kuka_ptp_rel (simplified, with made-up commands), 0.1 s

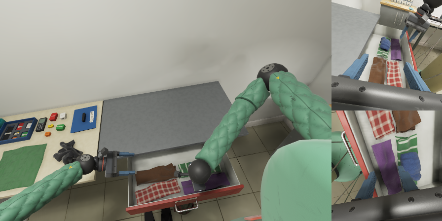R joints 81 23 -122 136 -131 79 41, 394 -5 787, 16 -3 -99, 98 -13 16, 50. L joints 64 75 -98 117 -29 45 -105, 538 263 869, -11 -92 -38, -99 12 0, 81. Torso joints 711. Base. Camera 145 148 1645, 64 -13 -75, -28 -96 -7

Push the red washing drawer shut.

R: PTP_REL {A1 -1.07, A2 -2.14, A3 0.06, A4 0.37, A5 -1.19, A6 2.43, A7 2.41}
R: GRIP(40.1)
